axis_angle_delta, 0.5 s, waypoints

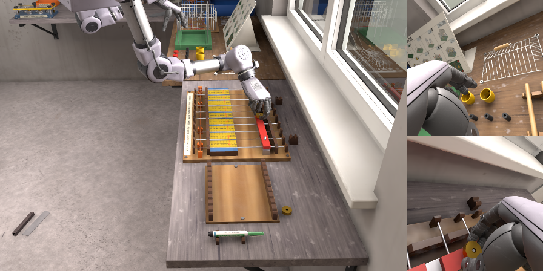R 472 -324 49, 0 1 -100, 16 -99 0, 20, tips 16 30 124, 22 65 125, 5 64 125, -12 43 56, -28 40 51. L 488 387 191, 0 0 -100, -100 0 0, 96, tips 15 12 123, 26 -105 124, 5 -106 125, -16 -106 122, -40 -102 103. Base. Camera -328 -1295 743, 42 73 -53, 86 -51 -1

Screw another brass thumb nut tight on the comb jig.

right position: -0.2 -0.2 0.0; rotation: 0.00 0.00 -1.00 58.7; gripper: 0.5; thumb: -0.1 0.9 -0.2; index: 0.0 -0.4 -0.2; middle: 0.0 -0.4 -0.1; ring: 0.0 0.0 0.0; little: 0.0 0.0 0.0
left position: -0.1 -0.1 -0.1; rotation: -0.82 0.56 -0.11 0.1; thumb: 0.0 0.0 0.0; index: 0.0 0.0 0.0; middle: 0.0 0.0 0.0
base: 0.0 0.0 0.0
